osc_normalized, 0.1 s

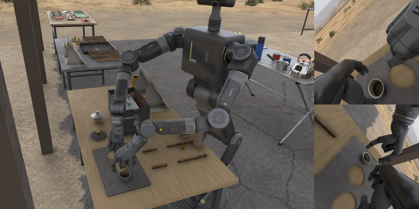R 556 -48 57, 24 -9 -97, 35 93 0, 23, tips 16 20 107, 17 73 108, 6 44 74, -10 40 66, -21 39 60. L 586 88 73, 0 0 -100, -97 25 0, 71, tips 15 -4 125, 24 -90 126, 6 -90 125, -10 -40 66, -21 -39 60. Base. Camera 1073 906 883, -56 -69 -45, -79 61 4

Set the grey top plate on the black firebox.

[0.001, -0.001, -0.008, 0.001, -0.003, 0.020, 0.51, 0.000, 0.000, 0.000, 0.000, 0.000, 0.000, 0.000, 0.000, 0.000, 0.000, 0.000, 0.000, 0.000, 0.000, 0.000, 0.000, 0.000, 0.000, 0.000, 0.000, 0.000, -0.49, 0.000, 0.000, 0.000, 0.000, 0.000, 0.000, 0.000, 0.000, 0.000, 0.000, 0.000, 0.000, 0.000, 0.000, 0.000, 0.000, 0.000, 0.000]
